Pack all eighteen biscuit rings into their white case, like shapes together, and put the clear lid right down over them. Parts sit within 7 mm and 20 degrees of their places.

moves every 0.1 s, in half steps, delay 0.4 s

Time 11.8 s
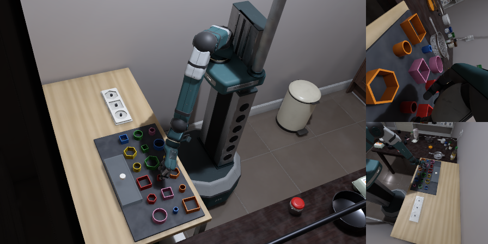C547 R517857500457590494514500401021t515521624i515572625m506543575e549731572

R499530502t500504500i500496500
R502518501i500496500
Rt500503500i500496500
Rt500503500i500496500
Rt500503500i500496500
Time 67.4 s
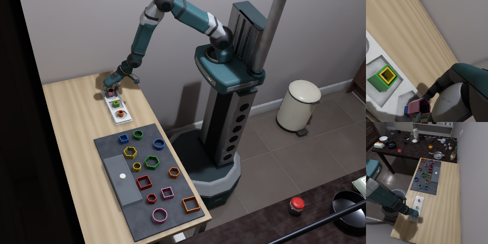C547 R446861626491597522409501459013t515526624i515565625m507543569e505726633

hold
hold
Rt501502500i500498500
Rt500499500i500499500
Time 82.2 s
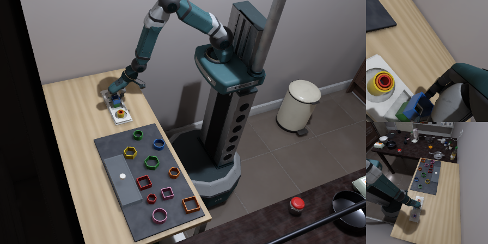C547 R455856609493599515411500455019t515521624i515568626m507543569e511720625

R498504499
R498510499499500502500
R501514498
R501518498
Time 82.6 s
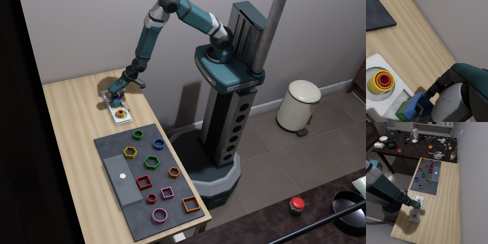C547 R455856609493599515411500455020t514521625i515568626m507544568e511720625

R500520500
R500522500
R500522500500502500500
R500520500
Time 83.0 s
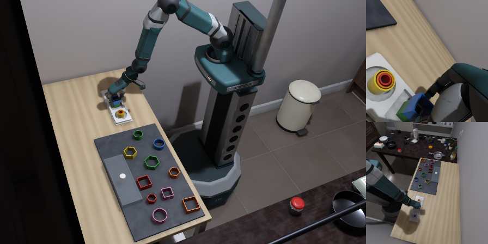C547 R454858609492599515411500455020t514521625i515568626m507544568e509722624

R500516500
R500508500500500500500
R500502500
hold
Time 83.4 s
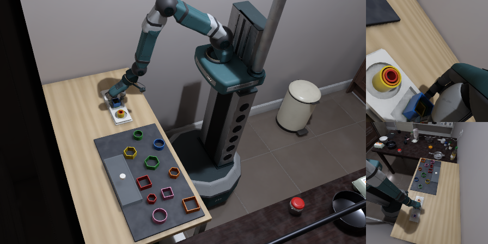C547 R454862609492599514411499455020t514521625i515568626m507544568e507726624

Rt502506499
hold
Rt501503500i500497500
Rt499500500i500499500
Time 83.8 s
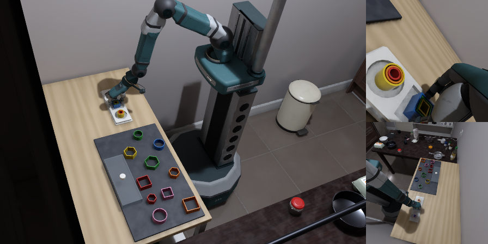C547 R454864609492599514411500455020t514521625i515568626m507544568e506727623

Rt499497500i500502500
Rt499496500i500504500
Rt500490499i500512499m500500502
Rt501492499m500499503
Rt501495500m500499505
Rt501500500
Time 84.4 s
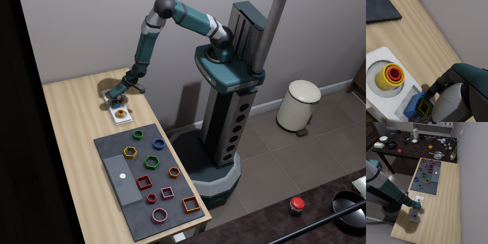C547 R454864609492599514411500455022t514519625i515570626m507544568e506727623

Rm500500503
Ri500499500
R502480497
R504446491500498500500
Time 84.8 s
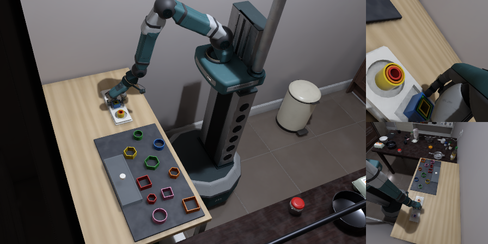C547 R454864609492599514411500455035t514512624i515581625m507543572e506727623

R516430462502490501500
R533440419502478501500
R547466384503468502500
R553486372503464502500
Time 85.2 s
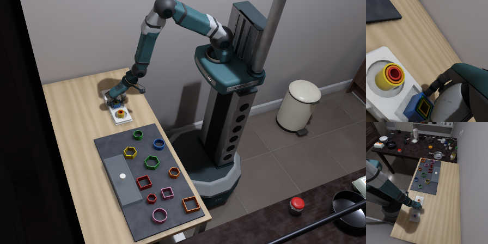C547 R455860608492599514411499455034t515513624i515580625m507543574e509723624

R555498368503464502500
R556500367503464502500
R557502365503464502500
R558502363502464501500
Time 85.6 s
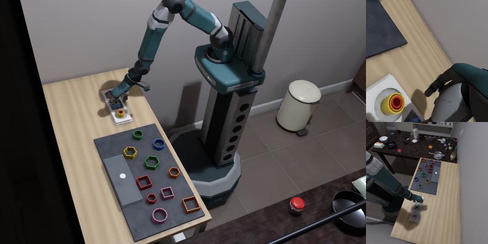C547 R461851592488598514420499441034t515513624i515580625m507543574e517716615

R558500363501466503500
R558500363501466503500
R558500363501466503500
R560502364501468503500
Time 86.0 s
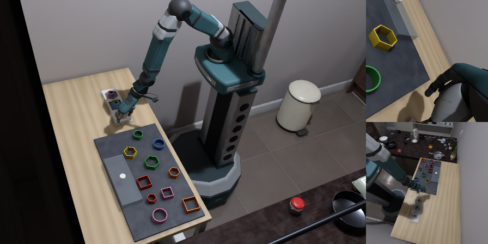C547 R472851566483598513437500422034t515513624i515580625m507543574e524718602

R559500366499470504500
R559502366499470504500
R557500365499472504500
R559502366501474503500
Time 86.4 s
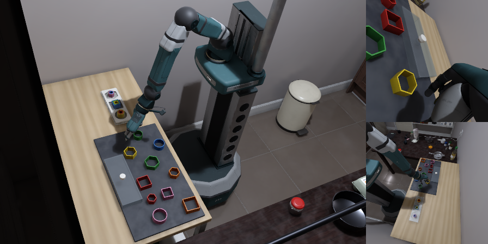C547 R484851535478597510460500408034t515513624i515580625m507543574e531721590

R559500366501474503500
R559500366499474504500
R557502369499476504500
R555506375499478504500
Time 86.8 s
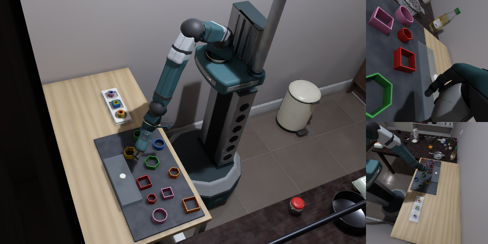C547 R493851512474596506477500403034t515513624i515580625m507543574e538728579

R547516394498482503500
R535532423499488502500
R521536454499494502500
R511522481
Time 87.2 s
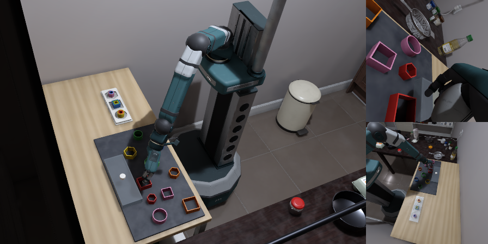C547 R504851486471596502494501400034t515513624i515580625m507543574e545740569

hold
hold
hold
R501512498t500505500i500495500
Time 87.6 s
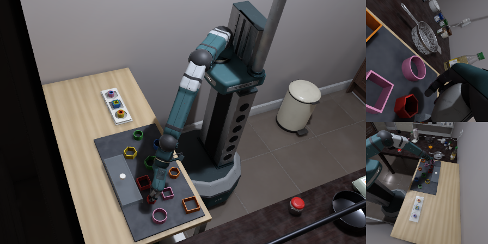C547 R510857471469595500502501400034t515513624i515580625m507543574e547751565

R500524500500500500500
R500530500i500495500
R500526500t500504500i500495500
R500516500t500504500i500496500
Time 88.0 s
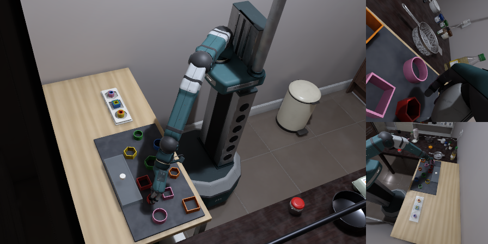C547 R510857471469595500502500400033t515513624i515580625m507543574e547751564

Rt500504500i500496500
Rt500504500i500496500
Rt500504500i500496500
Rt500504500i500498500
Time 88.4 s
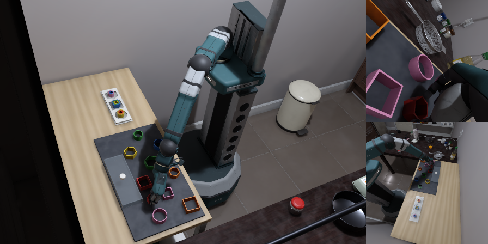C547 R510862471469595500502500400025t515519624i515573625m507543574e547755564

Rt500503499i500497499
R500500500498502499500m500500497
R497502501499512490500t500504499i500495499
R496502499499524480500m500500497
R494500498498532474500m500500497
R496500499496534473500
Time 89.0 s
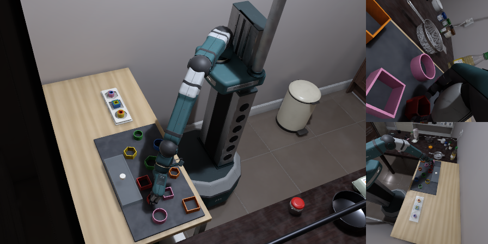C547 R510863471469595499501500400019t515522624i515570625m507543573e547755564

R494500501495534475500
R496496502496528481500
R499472502498502499500
R501444506502476518500
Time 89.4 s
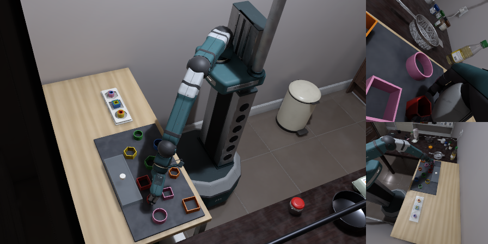C547 R510863471483598502484500401019t514522624i515570625m507543570e546757564

R493430532505468528500
R480438566505474525500
R463462598504490515500
R450484618503506507500
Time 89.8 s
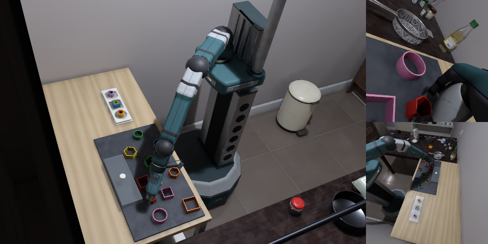C547 R509860471490599502474499403019t515522624i515570625m507543569e546752565

R446498627502516501500
R445500629503518499500
R443502631503520499500
R442502630501522498500
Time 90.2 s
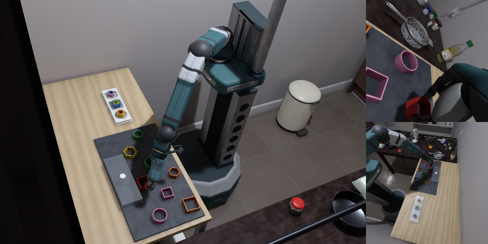C547 R504849486475597502488499401019t515522624i515570625m507543569e543735572

R442502630501524498500
R442500630501524498500
R442500632502524501500
R442500632502524501500
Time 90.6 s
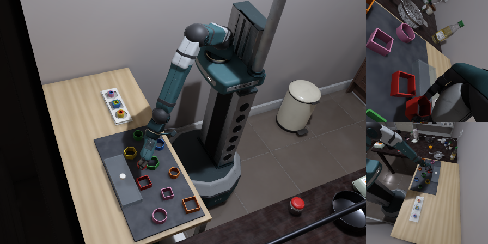C547 R494849512476597506475499403019t515522624i515570625m507543569e537725582

R441502631502526501500
R441500631501528498500
R441500631501530498500
R442500632500530500500
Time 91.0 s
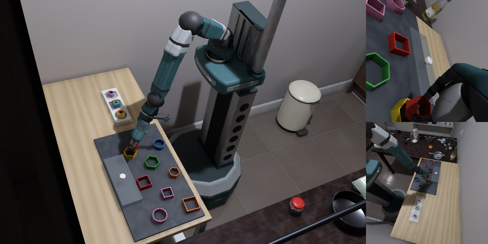C547 R482849541477597510457499410019t515522624i515570625m507543569e531719593

R442502632502530501500
R442500632502530501500
R439500633502530501500
R441500634502532501500
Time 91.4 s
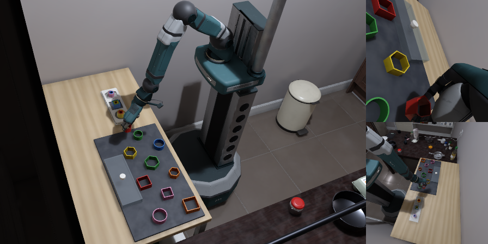C547 R471849567480597514440500420019t515522624i515570625m507543569e524716604

R441500634500532500500
R441500634500532500500
R443504631502530501500
R449510622502528501500
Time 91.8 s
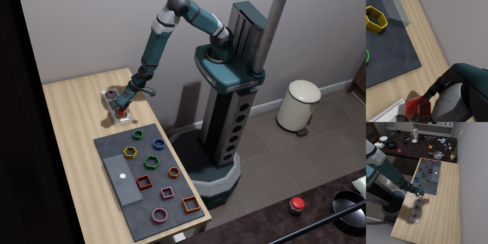C547 R462849589483597518426500433019t515522624i515570625m507543569e518715617

R460526596501520498500
R473538566501514498500
R484530535
R494512516
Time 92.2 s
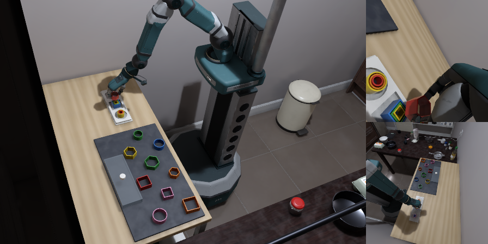C547 R451850615487597521413499450019t515522624i515570625m507543569e513717629

hold
hold
hold
hold
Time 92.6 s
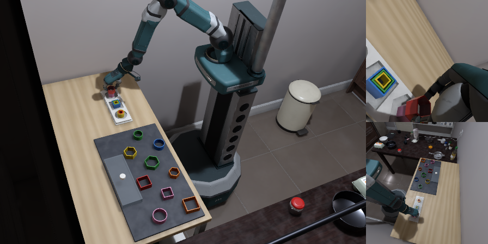C547 R446855626490597522409501458019t515522624i515570625m507543569e508721634

R500504500499500502500
R500508500499502502500
R500512500
R498514499
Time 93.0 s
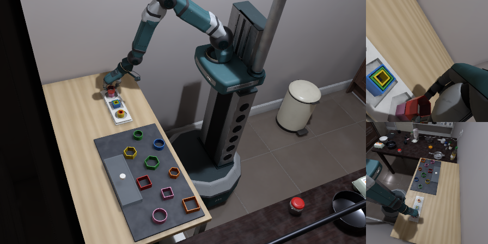C547 R446855626490597523409500458019t515522624i515570625m507543569e508721634

R499518497
R501522498502498501500
R501522498
R501522498502498501500
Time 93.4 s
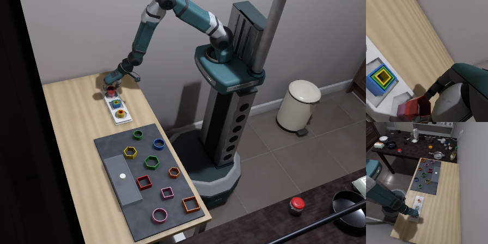C547 R446857626489597522409500458019t515522624i515570625m507543569e507723634

R500518500
R500512500
hold
hold
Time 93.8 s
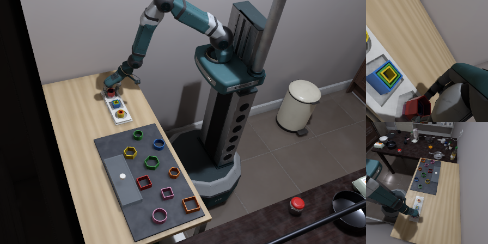C547 R446861626489597523410499457019t515522624i515570625m507543569e505727633

hold
Rt500503500i501497500
Rt500501500i500499500
Rt500499500i500501500
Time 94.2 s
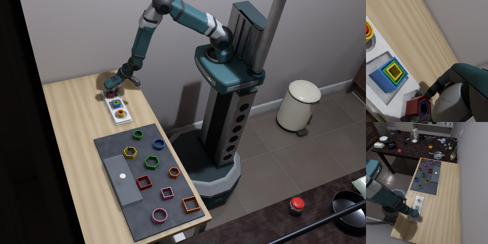C547 R446863626488597523410499457019t515522624i515570625m507543569e504728633

Rt500497500i500503500
Rt500495500i500505500
Rt500487500i500513500m500500503
Rt500490500m500500504
Rm500500504
Rt501498500
Rm500500502
R500496500
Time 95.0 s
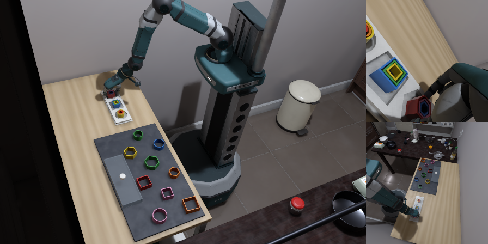C547 R446863626488597523410499457036t514512624i515582625m507543571e504728633

R502468497
R509442487500498500500
R529436457498492499500
R549452424497488498500
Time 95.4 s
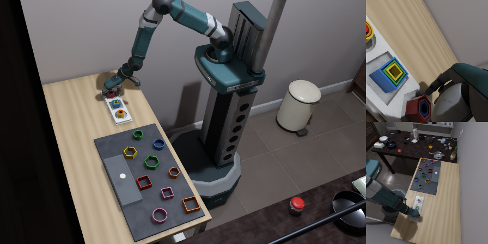C547 R446863626488597523410499457039t515510624i515584625m507543574e504728633

R560474400495484497500
R564492394493482496500
R565500392493480496500
R567500390495480497500
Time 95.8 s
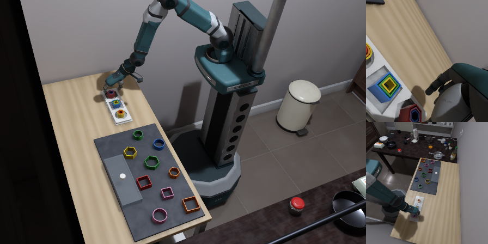C547 R453852615488597520413499451039t515510624i515584625m507543574e511718629

R568500389496478495500
R568500389494478494500
R568500389494478494500
R569502390493478496500
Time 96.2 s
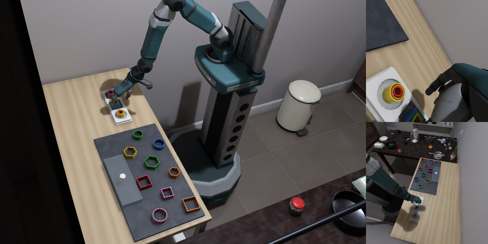C547 R466851594487598515420499440039t515509624i515584625m507543574e517715618

R567504393494480494500
R561510402496482495500
R547524423498486496500
R532536449497490498500
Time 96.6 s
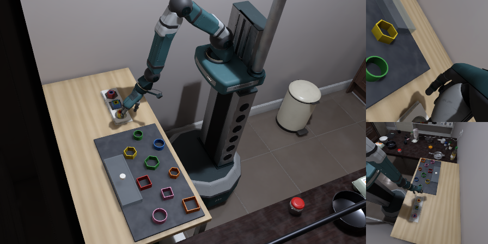C547 R477851575489599511429500429039t515509624i515584625m507543574e524715607

R518528473
R508512488
hold
hold
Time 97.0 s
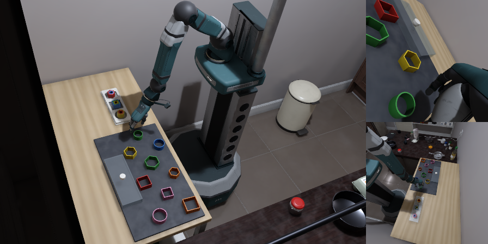C547 R487855560490599508437500423039t515510624i515584625m507543574e527718597

R498512499t500505500i501495500
R498524499
R500530500i501495500
R500526500t500504500i500495500
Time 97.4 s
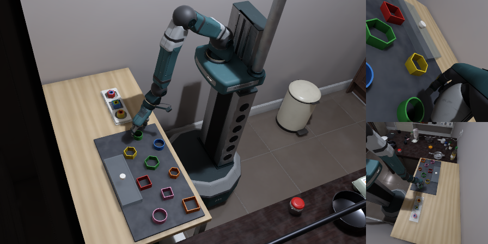C547 R488857559490599507437500422039t515510624i515584625m507543574e526720596

R500516500i500495500
Rt500503500i500495500
Rt500504500i500495500
Rt500504500i500496500
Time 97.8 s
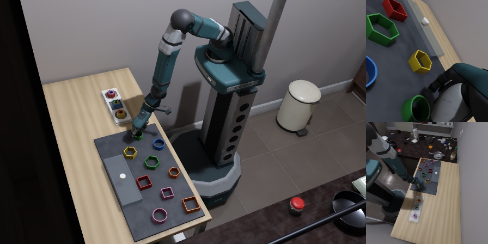C547 R488862558491599507437500422031t515514624i516578625m507543574e524724594

Rt500499500i499500500
Rt500503499i500497499m500500499
R500494500m500500497
R499466502t500505500i501496500
R494436508500502500500m500500497
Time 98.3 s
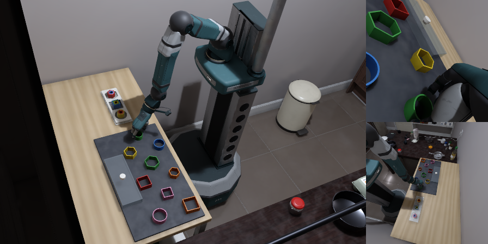C547 R488863558490599507437500422026t515517625i515573625m507543574e524725594

R473430537500512500500t500504500m500500497
R446444572500522500500i500496499
R426470595500528500500
R421490603500530500500
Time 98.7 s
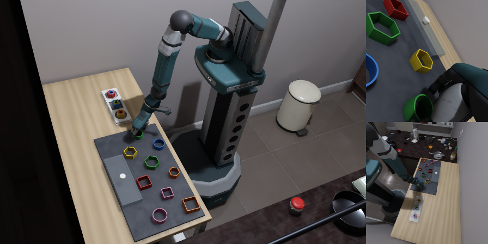C547 R487859558490599507437500422025t515518624i515573625m507543572e526719596

R422502604500530500500
R426510600502526501500
R442526579502520501500
R461540554502514501500
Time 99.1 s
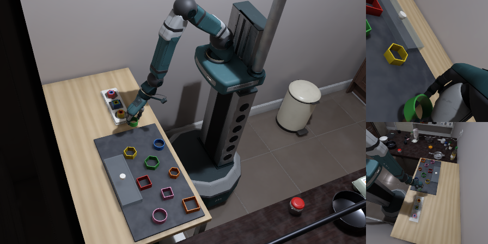C547 R477849573492599508426499433025t515518624i515573625m507543569e524714608

R481532528
hold
hold
hold
